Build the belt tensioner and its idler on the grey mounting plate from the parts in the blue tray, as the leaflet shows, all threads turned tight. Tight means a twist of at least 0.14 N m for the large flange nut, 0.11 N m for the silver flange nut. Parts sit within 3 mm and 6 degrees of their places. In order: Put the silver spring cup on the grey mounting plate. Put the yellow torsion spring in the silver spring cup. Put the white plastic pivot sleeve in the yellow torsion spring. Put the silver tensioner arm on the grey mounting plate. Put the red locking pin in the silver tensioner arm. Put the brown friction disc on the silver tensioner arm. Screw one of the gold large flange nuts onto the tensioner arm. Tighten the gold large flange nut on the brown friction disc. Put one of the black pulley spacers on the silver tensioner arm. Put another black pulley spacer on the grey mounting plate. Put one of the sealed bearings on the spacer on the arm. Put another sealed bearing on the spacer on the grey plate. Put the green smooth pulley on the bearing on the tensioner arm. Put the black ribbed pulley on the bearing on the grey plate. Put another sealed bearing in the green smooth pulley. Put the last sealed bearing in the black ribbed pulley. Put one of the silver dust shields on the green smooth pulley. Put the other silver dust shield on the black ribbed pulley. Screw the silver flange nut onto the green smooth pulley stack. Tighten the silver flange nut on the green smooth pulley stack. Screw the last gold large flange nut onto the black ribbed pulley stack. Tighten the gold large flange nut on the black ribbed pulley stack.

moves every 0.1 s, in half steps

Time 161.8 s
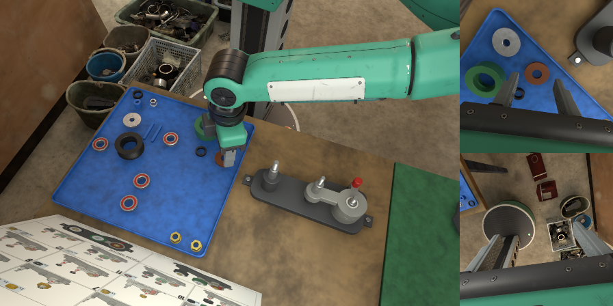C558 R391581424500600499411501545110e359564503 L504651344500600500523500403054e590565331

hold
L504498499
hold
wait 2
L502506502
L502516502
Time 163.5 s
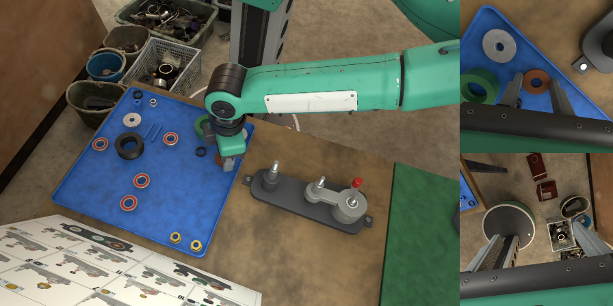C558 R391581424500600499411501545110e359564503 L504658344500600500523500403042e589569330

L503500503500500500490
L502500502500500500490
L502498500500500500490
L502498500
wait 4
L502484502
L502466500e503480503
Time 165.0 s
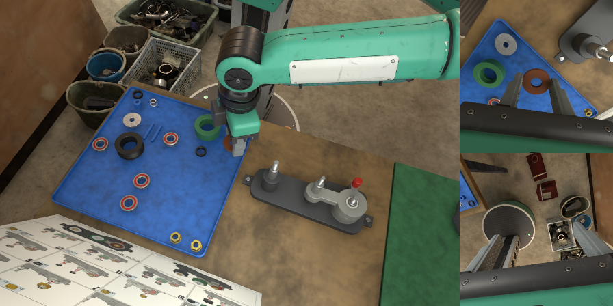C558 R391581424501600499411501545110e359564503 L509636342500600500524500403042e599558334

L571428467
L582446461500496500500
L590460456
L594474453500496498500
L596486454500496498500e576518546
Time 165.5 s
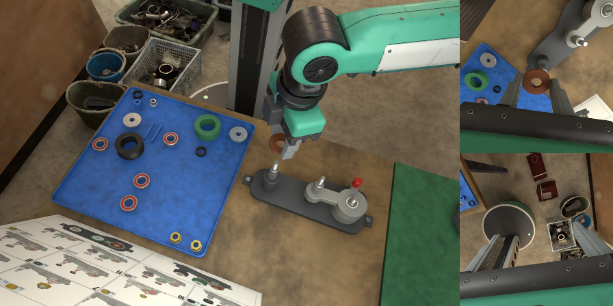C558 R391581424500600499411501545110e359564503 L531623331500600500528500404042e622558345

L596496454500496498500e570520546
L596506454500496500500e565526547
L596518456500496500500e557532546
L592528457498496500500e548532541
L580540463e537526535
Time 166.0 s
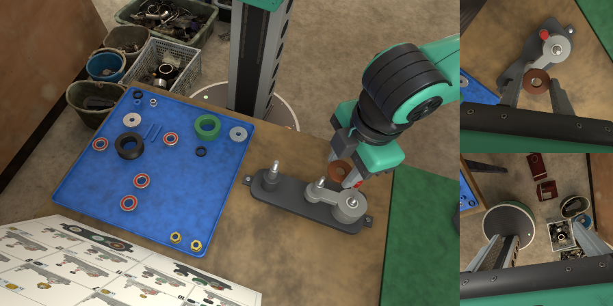C558 R391581424500600499411501545110e359564503 L556626319499600501531501405042e640566358

L564546471498496498500e525522524
L538540484
L516528493500498500500
L504514499
hold
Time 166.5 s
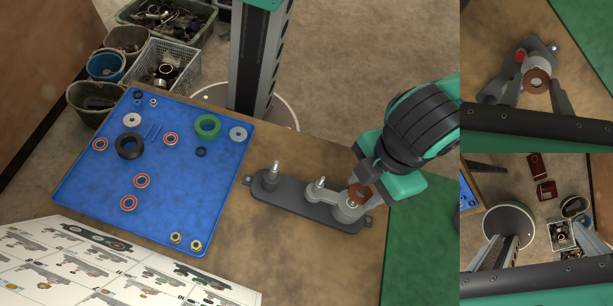C558 R391581424500600499411501545110e359564503 L565635314500600501533500406042e644570362

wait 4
L499498504
hold
L500498502
hold
hold
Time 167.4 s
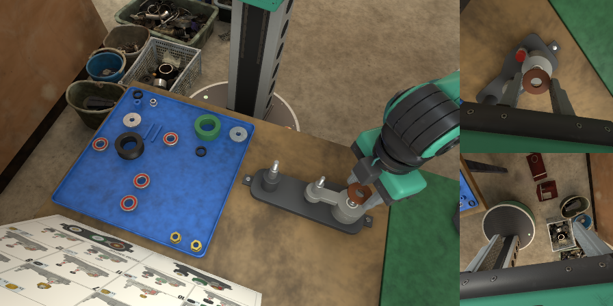C558 R391581424500600499411501545110e359564503 L565635314500600500533500406042e644570362

L500506502
L502514502
L502526500
L502532500
L502530500
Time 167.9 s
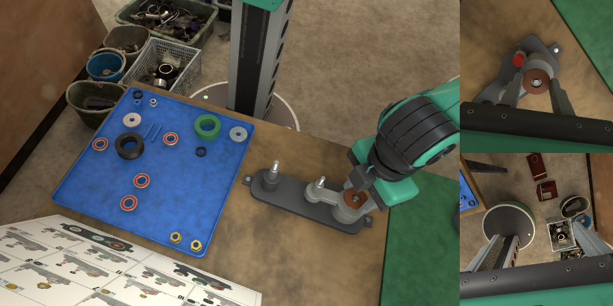C558 R391581424500600499411501545110e359564503 L565641314500600501533500406042e643571362

L502522502
L500516502
L500512502
hold
hold
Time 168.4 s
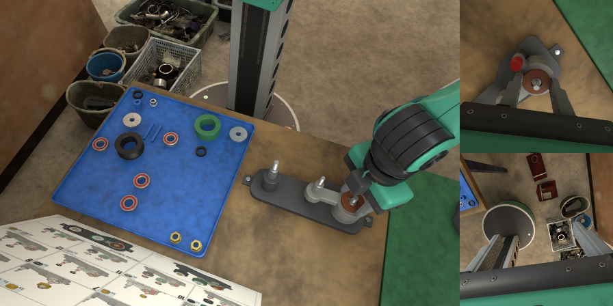C558 R391581424500600499410501545110e359564503 L565645314500600500533500406042e643571361

hold
L502492502
L502482502
L500466502
L500456502
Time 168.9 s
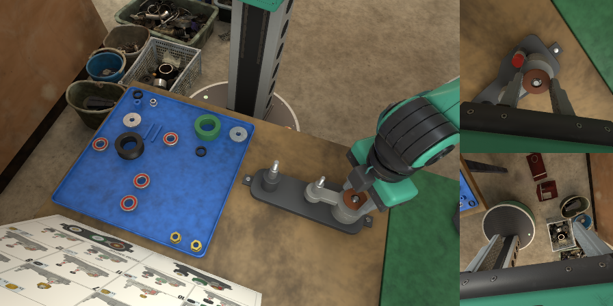C558 R391581424500600499411501545110e359564503 L565640314500600500533500406042e643571362

L502460502
L502474502
L500486500
hold
hold
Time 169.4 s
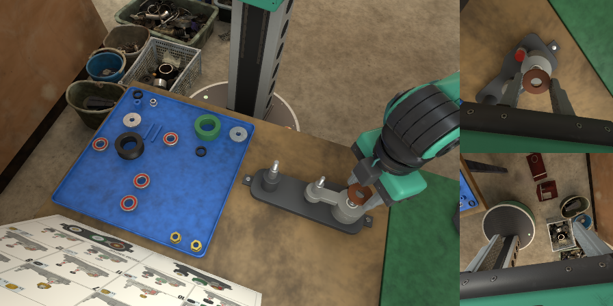C558 R391581424500600499411501545110e359564503 L565635314500600500533500406042e644570362

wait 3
L502506502497500503500
L501514504494500507500
L501524504494500507500
L502532502496500507500
L502530502
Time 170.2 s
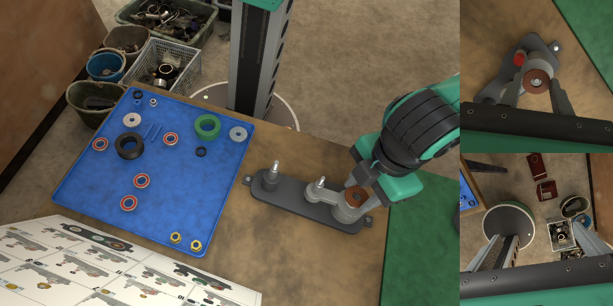C558 R391581424500600499411501545110e359564503 L565641314495600497533499406042e646572364

L502524500
L500516500
L500510502
L502504502
hold
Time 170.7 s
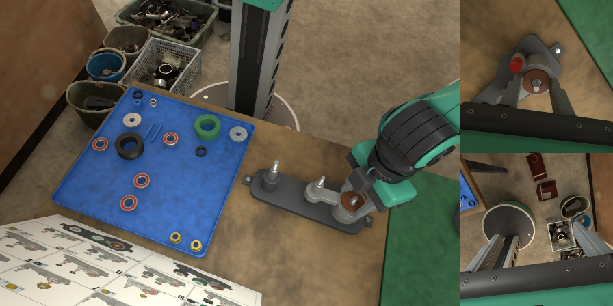C558 R391581424500600499411501545110e359564503 L565645314495600497533499405042e646573364

hold
L502500502500500500510
hold
hold
hold
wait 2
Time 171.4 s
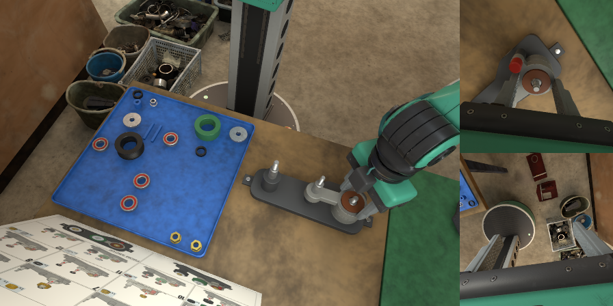C558 R391581424500600499411501545110e359564503 L565645314494600497533499406051e646573364

L500486502
L500470502e498488500
L494442501498496500500
L484424498500490500475
L456424494500482500500
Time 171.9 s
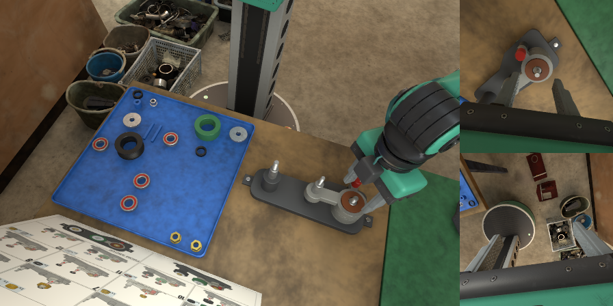C558 R391581424500600499411501545110e359564503 L563634314494600497536499407050e646571364

L428440490502476500500
L407464485502472498500e429458433
L399486484502468498500e415456430
L397504483502466500500
L397512485502466500500
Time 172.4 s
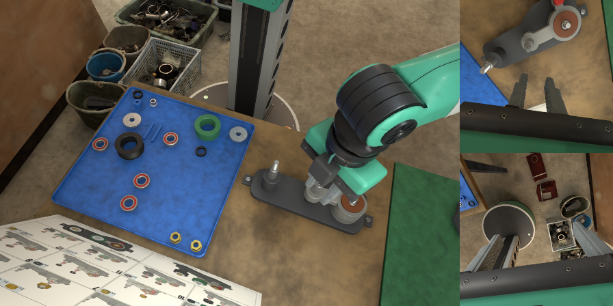C558 R391581424500600499411501545110e359564503 L540627310496600497559500419027e627561348

L399520486502464500500
L399526484500464500500
L403530484500464500500
L403532484502462500500e397498458
L405536485502462500500
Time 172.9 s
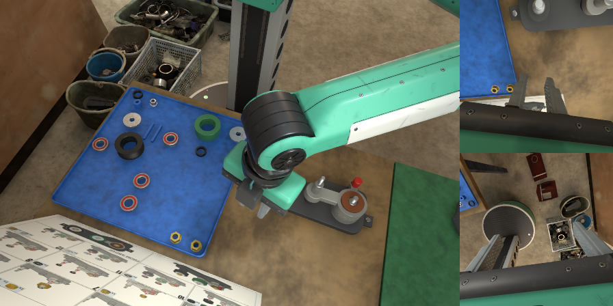C558 R391581424500600499411501545110e359564503 L513634305498600498583501444027e601559335

L405538485500464500500
L407542485500466500500
L409544486502466500500
L419544488502468498500
L431542489500470498500
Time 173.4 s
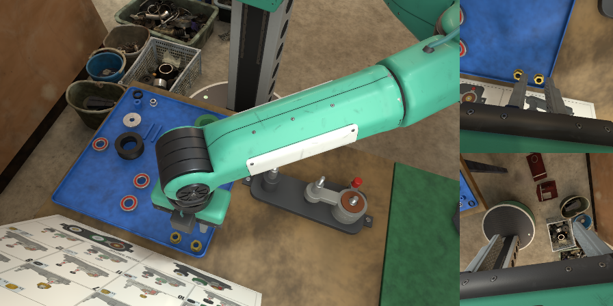C558 R391581424500600499411501545110e359564503 L488645301500600500596500473027e574564329

L455532492500472500500
L477522495500474500500
L492510498500484500500
hold
hold
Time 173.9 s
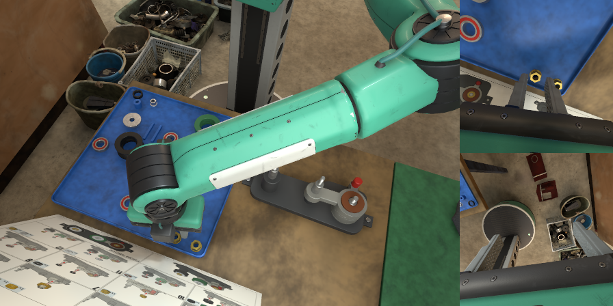C558 R391581424500600499410501545110e359564503 L481651300501600500600499490027e565568328

hold
hold
hold
L506498499
hold
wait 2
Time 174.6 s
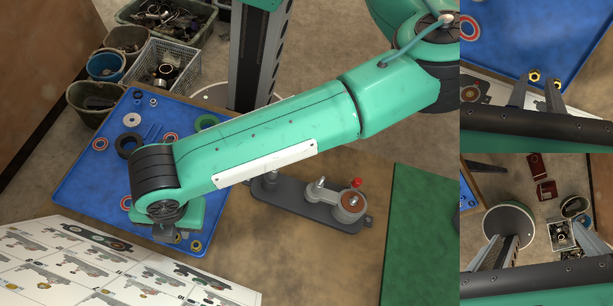C558 R391581424500600499411501545110e359564503 L482651300501600500599499490027e566568328

L502506500500498502500
L502514500500496502500
L502522502500496500500
L502522502500496500500
L502518500
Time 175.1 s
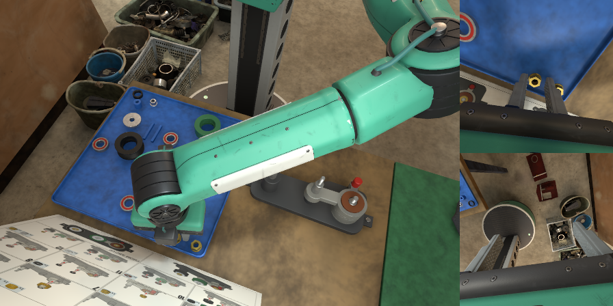C558 R391581424501600499411501545110e359564503 L481655300500600500600500493027e565570328

L502512500
hold
hold
L504498501500500500473
hold
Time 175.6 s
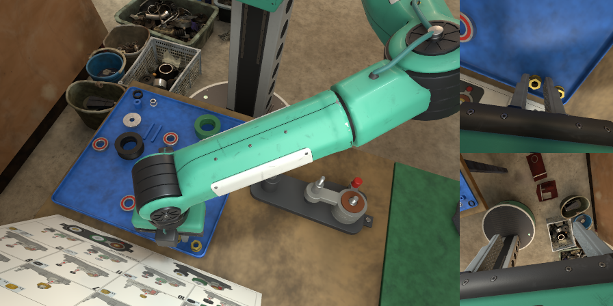C558 R391581424500600499411501545110e359564503 L481657300500600500600500493017e565571328

hold
hold
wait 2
L502484502
L506470501500498500500e502478502
L528456504500486500500e524472501
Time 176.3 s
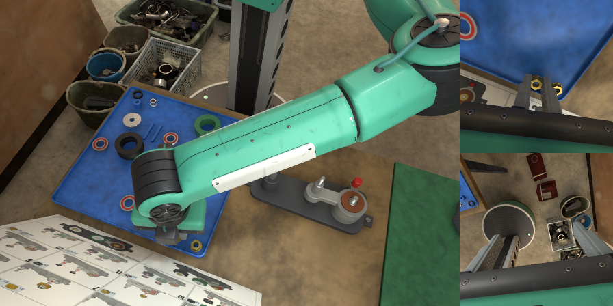C558 R391581424501600499411501545110e359564503 L482653300500600500600500495016e565569328

L553450510500472500500e552468504
L579448515500460500500
L597450517500452500500
L603450517500446500500
L605454517502444500500
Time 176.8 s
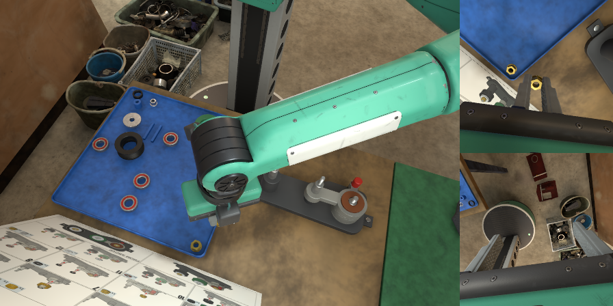C558 R391581424500600499411501545110e359564503 L504640304500600499594501535016e587559331

L604458519502442498500
L606462520502438498500e595480535
L608464520500438498500
L609466518500438498500
L611470519500436498500
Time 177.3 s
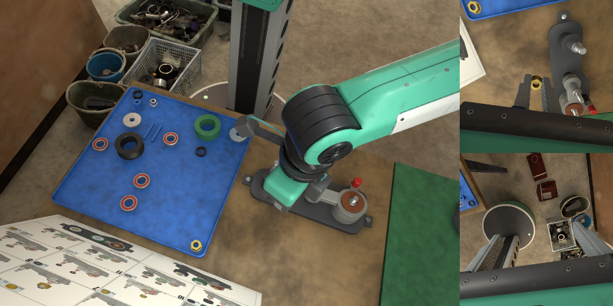C558 R391581424501600499411501545110e359564503 L532631308500600500560500580016e614556341

L613474519500436500500
L612480521502440500500
L610488521502442498500e585526562
L600506518500444498500e573528559
L587522515500446498500
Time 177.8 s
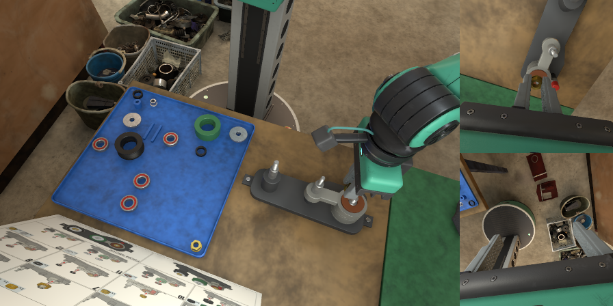C558 R391581424500600499411501545110e359564503 L559629313500600500511500599016e638562358

L555530510500450498500
L525526506500458498500
L506516501500474498500
hold
L502498502
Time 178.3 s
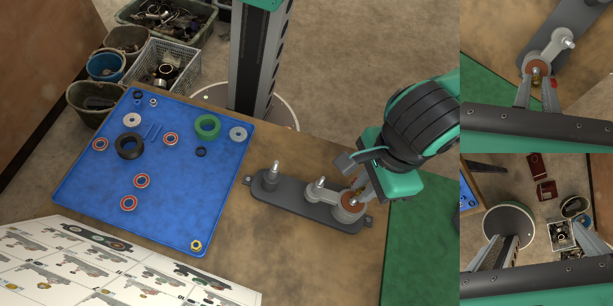C558 R391581424500600499411501545110e359564503 L564634314501600500485500599016e643566362

hold
L502498502
L500506502
L500514502
L500520502500500502500
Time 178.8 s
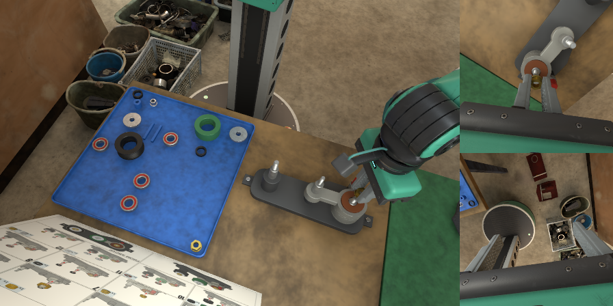C558 R391581424500600499411501545110e359564503 L565636314501600501486500599016e643566362

L500522502
L500520502
L500518502
L500514502
L502512502
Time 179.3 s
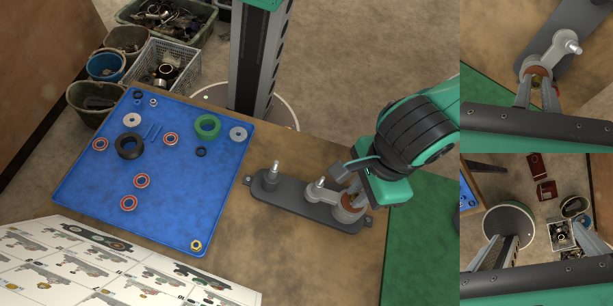C558 R391581424500600499411501545110e359564503 L564641314500600500486500599016e643567361

hold
hold
L503500503
hold
L503500503500506500500
L503500503500544500500
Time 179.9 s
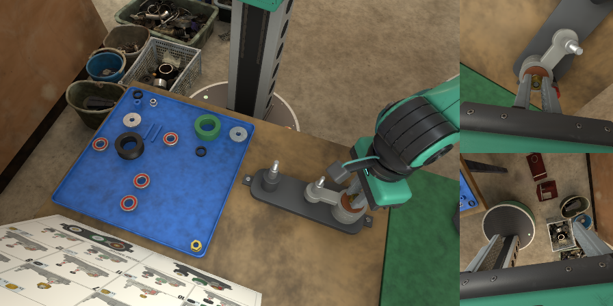C558 R391581424500600499411501545110e359564503 L564641314500600500491500600016e643568361

L503500505500586500500
L503500505500608500500
L503500505500612500500e497498497
L505500503498612500500
L505500503498612500500
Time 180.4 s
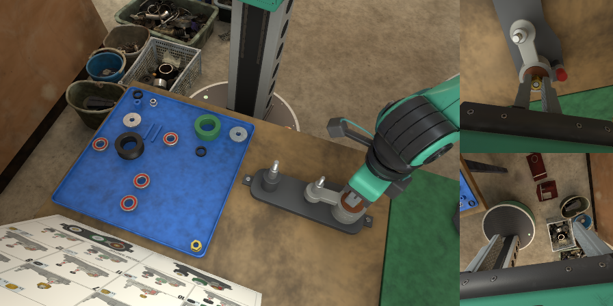C558 R391581424500600499411501545110e359564503 L564641315500600500577500564016e643568361

L505500503500612500500
L505500503500612500500e500496500
L506500501498612500500
L504500501498612500500
L504500501500612500500
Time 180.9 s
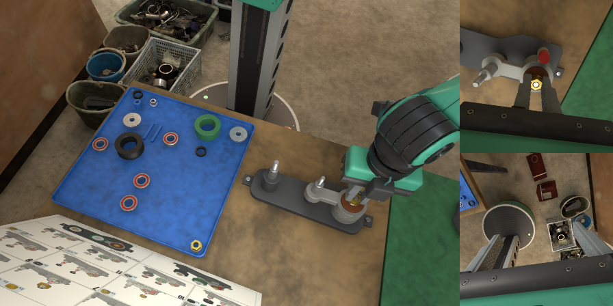C558 R391581424500600499411501545110e359564503 L565641315500600500594500467016e643569362

L504500501500610500500e497496497
L504500501500610500500
L504500501500612500500
L502500500500612500500
L502500500500610500500e498498498
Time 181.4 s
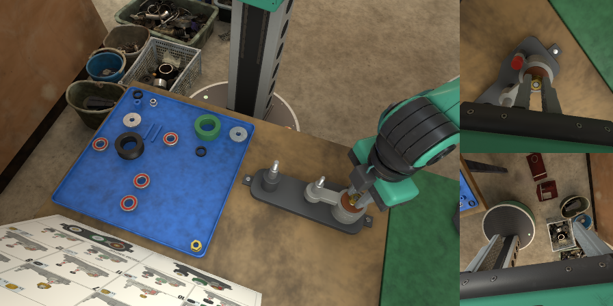C558 R391581424500600499411501545110e359564503 L565641314500600500521500402016e643569362

L502500500500610500500
L502500500500612500500
L500500500500612500500e498494498
L500500500500612500500
L500500502500612500500
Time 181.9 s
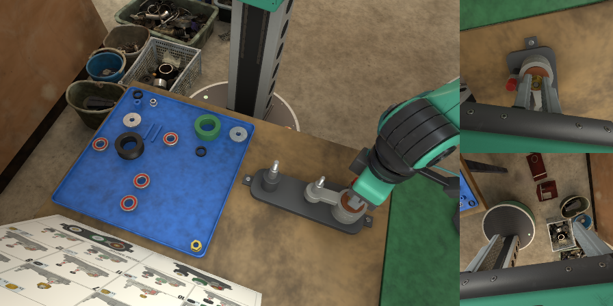C558 R391581424500600499411501545110e359564503 L565641314500600500428500431016e643568361

L500500502500612500500
L500500502500612500500e498496498
L500500502500612500500
L499500504500612500500
L499500504500612500500e498498498
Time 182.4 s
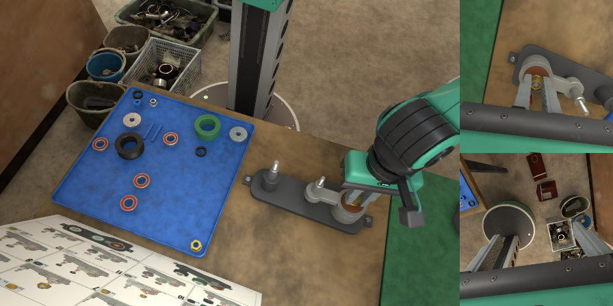C558 R391581424500600499411501545110e359564503 L565641313500600500403500526016e643569361

L501500504500610500500
L501500504500602500500
L501500504500566500500
L501500504500526500500
hold
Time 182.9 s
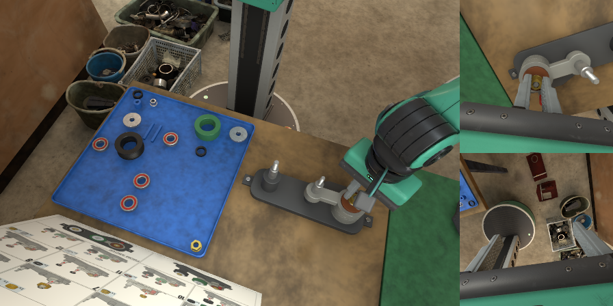C558 R391581424500600499411501545110e359564503 L564642314500600500435500576016e643569361

L503500503
L502498502500500500500
hold
hold
hold
L502498502500500500500
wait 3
L502498502500500500510
hold
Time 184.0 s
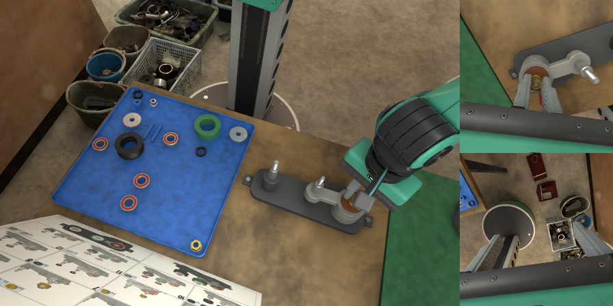C558 R391581424500600499411501545110e359564503 L564642314500600500436500576026e643569361

L500498502500498500500
L502498500500470500500
L504498501500428500500
L503500503500400500500
L503500503500390500500e497500497
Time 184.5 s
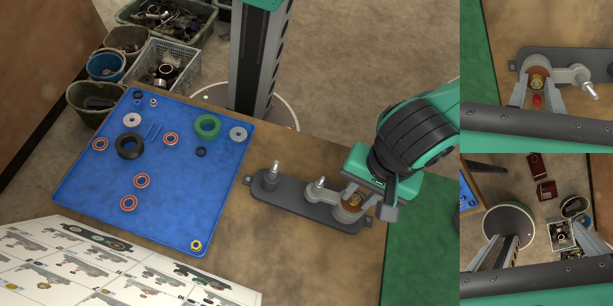C558 R391581424500600499411501545110e359564503 L565642314500600500409500541026e643570361

L502498500500390500500
L502496500500390500500
L502498502500390500500e497496497
L503498503500390500500
L502498502498390500500
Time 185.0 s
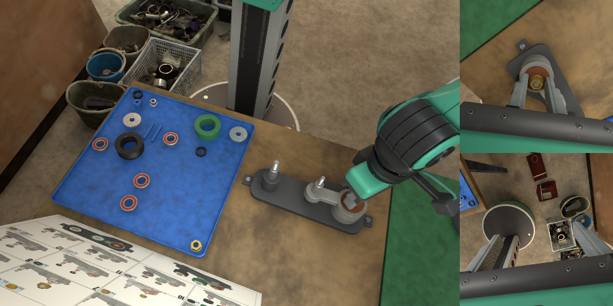C558 R391581424500600499411501545110e359564503 L565641314500600500417500445026e643569361

L501498504500390500500
L501498504500390502500e498496500
L501498504500390500500
L500498502500390500500
L500498502500390500500
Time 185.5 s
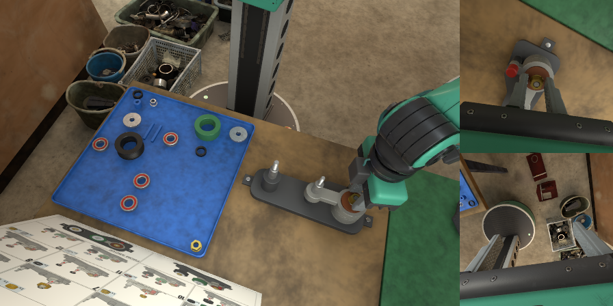C558 R391581424500600499411501545110e359564503 L565641314500600501502501400026e643569362

L502498502500390500500
L499498504498390500500e497494497
L499498504498390500500
L500496502500392500500
L500498502500390500500
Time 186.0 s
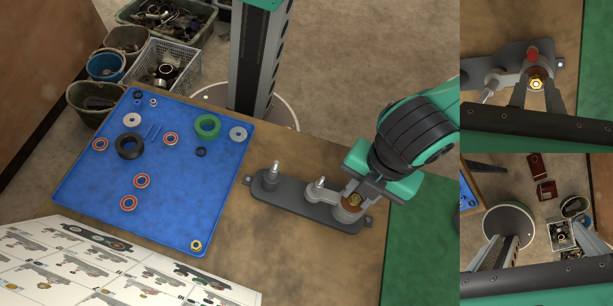C558 R391581424500600499411501545110e359564503 L565641314500600500586500448026e643570362

L500500500500390500500e498496498
L500498500500390500500
L500496500500390500500
L502498502500392500500
L502500502500390500500e497496497
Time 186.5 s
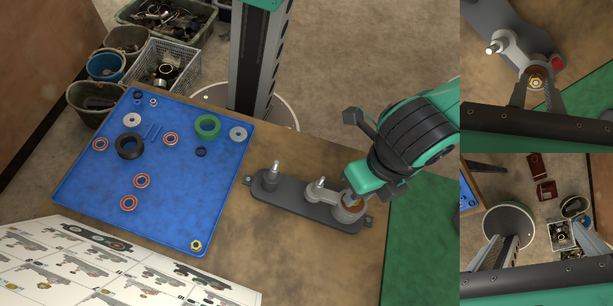C558 R391581424500600499411501545110e359564503 L565641314500600500590500544026e643570362

L500498502500390500500
L500496500500390500500
L502498502500418500500
L502500502500462500500
hold
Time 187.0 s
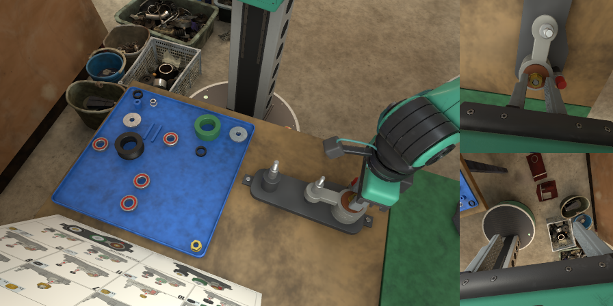C558 R391581424500600499411501545110e359564503 L565641314500600500533500595026e643570362

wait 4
L499498504
hold
L500498502
hold
hold
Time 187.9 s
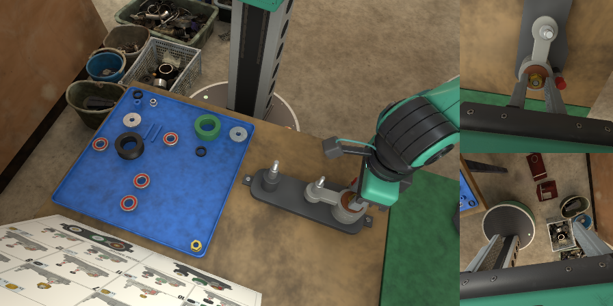C558 R391581424500600499411501545110e359564503 L565641314500600500533500594026e643570362

L500498502500500500474
hold
hold
hold
L502498502500510500500
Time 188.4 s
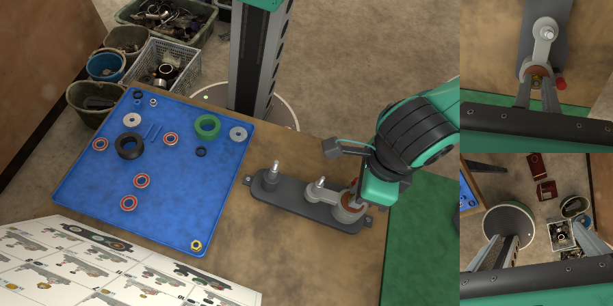C558 R391581424500600499411501545110e359564503 L565641314500600500534500594016e643570361

L502498502500548500500e497492497
L502498502500588500500
L502498502500606500500
L500498502500610500500
L500498502500610500500e498494498
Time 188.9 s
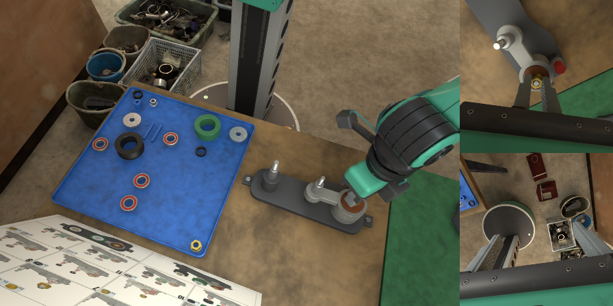C558 R391581424500600499411501545110e359564503 L565641314500600501592500539016e643570361

L500498500500610500500
L500498500500610500500
L500498500500610502500
L500498502500610502500e500498500
L500498502498610502500
